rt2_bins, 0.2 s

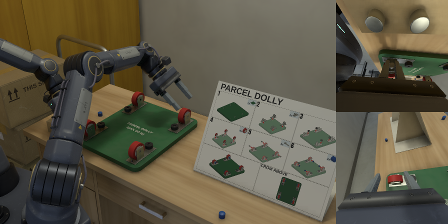R 639 -200 865, 11 -72 -68, -98 1 -17, 66. L 379 62 810, -1 -65 -76, 100 -2 0, 14. Base. Camera -411 -912 1550, 70 52 -50, 59 -81 -2

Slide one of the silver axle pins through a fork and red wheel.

0 128 128 128 128 128 128 102 128 125 128 128 128 128 254 128 128 128
